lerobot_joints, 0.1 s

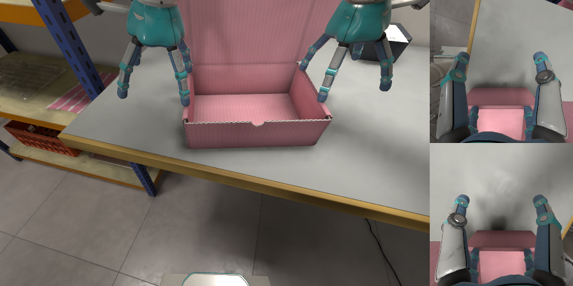R joints 71 42 -82 84 75 -83 -80, 496 -229 882, 2 -20 -98, -75 64 -14, 126, tips 0 -73 123, 73 0 123, 0 73 123, -72 0 123. L joints 80 27 -91 78 84 -80 -63, 473 114 881, -1 18 -98, 67 73 13, 126, tips 0 73 123, 73 0 123, 0 -74 123, -73 0 123. Torso joints 503. Base. Head 1 51. Camera 149 2 1092, 63 1 -78, 2 -100 0
{"right_j1.pos": 71.5, "right_j2.pos": 41.7, "right_j3.pos": -82.0, "right_j4.pos": 84.3, "right_j5.pos": 75.0, "right_j6.pos": -82.8, "right_j7.pos": -79.8, "right_grip.pos": 100, "right_thumb_x.pos": 0.0, "right_thumb_y.pos": -72.9, "right_thumb_z.pos": 123.3, "right_index_x.pos": 72.6, "right_index_y.pos": 0.0, "right_index_z.pos": 123.4, "right_middle_x.pos": 0.0, "right_middle_y.pos": 73.4, "right_middle_z.pos": 122.9, "right_ring_x.pos": -72.5, "right_ring_y.pos": 0.0, "right_ring_z.pos": 123.4, "left_j1.pos": 80.5, "left_j2.pos": 26.7, "left_j3.pos": -90.6, "left_j4.pos": 78.4, "left_j5.pos": 83.7, "left_j6.pos": -79.6, "left_j7.pos": -62.9, "left_grip.pos": 100, "left_thumb_x.pos": 0.0, "left_thumb_y.pos": 73.0, "left_thumb_z.pos": 123.3, "left_index_x.pos": 72.6, "left_index_y.pos": 0.0, "left_index_z.pos": 123.3, "left_middle_x.pos": 0.0, "left_middle_y.pos": -73.6, "left_middle_z.pos": 122.7, "left_ring_x.pos": -73.2, "left_ring_y.pos": 0.0, "left_ring_z.pos": 122.7, "t1.pos": 503.4, "forward.pos": 0.0, "left.pos": 0.0, "turn_left.pos": 0.0, "pan.pos": 1.4, "tilt.pos": 51.0}

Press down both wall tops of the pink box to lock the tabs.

{"right_j1.pos": 71.4, "right_j2.pos": 39.9, "right_j3.pos": -84.6, "right_j4.pos": 81.1, "right_j5.pos": 75.6, "right_j6.pos": -80.9, "right_j7.pos": -80.6, "right_grip.pos": 100, "right_thumb_x.pos": 0.0, "right_thumb_y.pos": -73.1, "right_thumb_z.pos": 123.0, "right_index_x.pos": 73.2, "right_index_y.pos": 0.0, "right_index_z.pos": 122.8, "right_middle_x.pos": 0.0, "right_middle_y.pos": 72.5, "right_middle_z.pos": 123.9, "right_ring_x.pos": -72.6, "right_ring_y.pos": 0.0, "right_ring_z.pos": 123.4, "left_j1.pos": 79.8, "left_j2.pos": 24.8, "left_j3.pos": -92.7, "left_j4.pos": 75.3, "left_j5.pos": 83.8, "left_j6.pos": -78.2, "left_j7.pos": -63.8, "left_grip.pos": 100, "left_thumb_x.pos": 0.0, "left_thumb_y.pos": 72.9, "left_thumb_z.pos": 123.4, "left_index_x.pos": 72.4, "left_index_y.pos": 0.0, "left_index_z.pos": 123.5, "left_middle_x.pos": 0.0, "left_middle_y.pos": -71.8, "left_middle_z.pos": 123.4, "left_ring_x.pos": -72.6, "left_ring_y.pos": 0.0, "left_ring_z.pos": 123.6, "t1.pos": 501.3, "forward.pos": 0.2, "left.pos": 0.0, "turn_left.pos": 0.0, "pan.pos": 1.4, "tilt.pos": 50.9}
